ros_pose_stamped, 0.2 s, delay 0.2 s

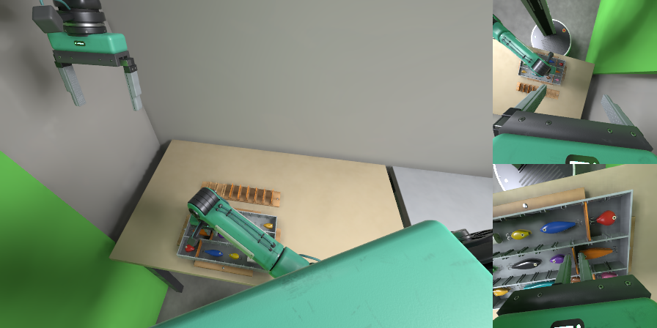R 470 -12 872, 0 0 -100, 47 88 0, 15. L 583 117 1380, -24 14 -96, 41 91 2, 110. Base. Head -19 50. Camera 128 -24 1648, 60 -21 -77, -32 -95 0
right_pose: {position: {x: 0.4701, y: -0.0124, z: 0.8718}, orientation: {x: -0.244, y: -0.970, z: -0.001, w: 0.001}}
right_gripper: {position: 0.0152}
left_pose: {position: {x: 0.5831, y: 0.1166, z: 1.3796}, orientation: {x: -0.205, y: -0.969, z: -0.041, w: 0.135}}
left_gripper: {position: 0.1100}
base: {forward: 0.0000, left: 0.0000, turn_left: 0.000}
head: {pan: -0.330, tilt: 0.880}

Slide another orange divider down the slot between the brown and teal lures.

right_pose: {position: {x: 0.4786, y: -0.0183, z: 0.8951}, orientation: {x: -0.244, y: -0.970, z: -0.002, w: 0.000}}
left_pose: {position: {x: 0.5832, y: 0.1166, z: 1.3795}, orientation: {x: -0.205, y: -0.969, z: -0.042, w: 0.135}}
base: {forward: 0.0000, left: -0.0001, turn_left: 0.000}
